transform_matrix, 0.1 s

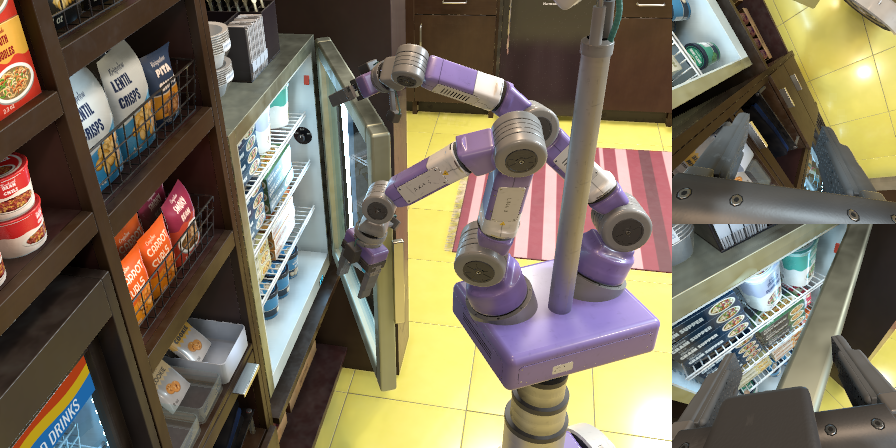R 381 346 768, 79 35 -51, 42 -91 1, 94. L 93 448 449, 16 26 -95, -92 -32 -24, 68. Camera -1139 789 1437, 81 -20 -55, -28 -96 -6
right matrix: 0.455 0.419 0.786 0.381 0.223 -0.908 0.355 0.346 0.862 0.014 -0.506 0.768; gripper: 0.094
left matrix: 0.370 -0.916 0.157 0.093 -0.910 -0.323 0.261 0.448 -0.188 -0.239 -0.953 0.449; gripper: 0.068

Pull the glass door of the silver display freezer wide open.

right matrix: 0.455 0.419 0.786 0.385 0.223 -0.908 0.355 0.351 0.862 0.014 -0.506 0.766
left matrix: 0.361 -0.920 0.152 0.097 -0.914 -0.316 0.254 0.451 -0.186 -0.231 -0.955 0.448; gripper: 0.071
